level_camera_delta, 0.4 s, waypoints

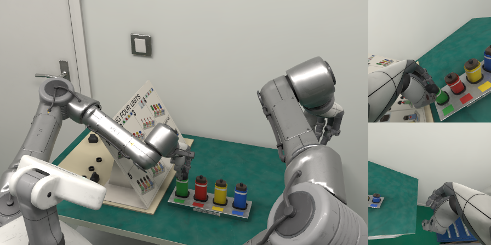R 307 548 842, 0 100 0, 68 0 74, 39, tips 14 23 134, 25 78 135, 6 78 135, -11 43 72. L -5 853 1130, 3 100 2, -32 3 -95, 20, tips 16 -33 134, 25 -70 135, 7 -70 134, -12 -47 60. Base. Camera 959, 0 50 86, 100 0 0

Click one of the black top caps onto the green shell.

R500500501500500500501t500500500i500500500m500500500r500500500 L500496500499499501486t503473490i498514496m499511496r500501500 B500500500
